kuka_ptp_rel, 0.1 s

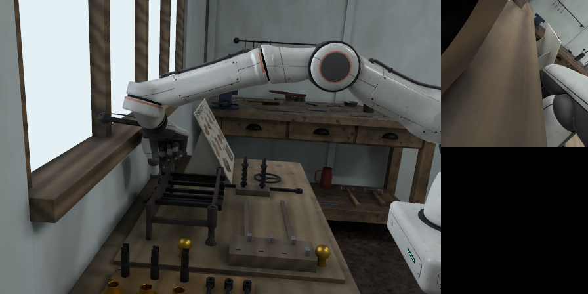R joints -3 59 51 -75 96 75, 798 -127 112, -4 -15 -99, 1 -99 15, 0, tips 25 51 154, 26 80 156, 9 64 89, -14 61 80, -31 59 72. Torso joints 511. Base. Camera 476 891 481, 15 -96 -26, -98 -17 5

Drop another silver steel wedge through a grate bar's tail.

PTP_REL {A1 -0.08, A2 0.66, A3 -0.69, A4 -0.31, A5 0.70, A6 -0.59}
